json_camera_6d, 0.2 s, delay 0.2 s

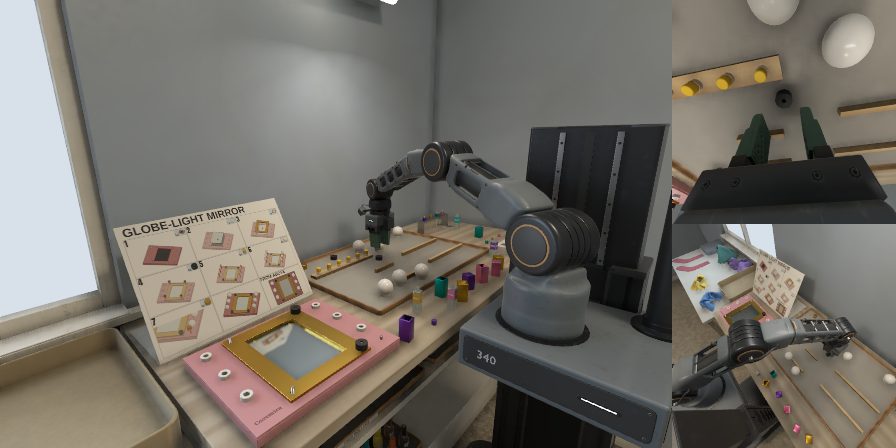R 153 63 1231, 3 97 26, 72 -20 67, 40. Base. Camera 450, -3 -97 -25
{"arm": {"position": [0.153, 0.063, 1.231], "rotation": [-0.696, -0.160, 0.700, 0.717, -0.202, 0.667], "gripper": 0.040}, "base": [0.000, 0.000, 0.000]}

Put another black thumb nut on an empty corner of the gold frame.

{"arm": {"position": [0.151, 0.097, 1.246], "rotation": [-0.696, -0.160, 0.700, 0.718, -0.202, 0.667], "gripper": 0.040}, "base": [0.000, 0.000, 0.000]}
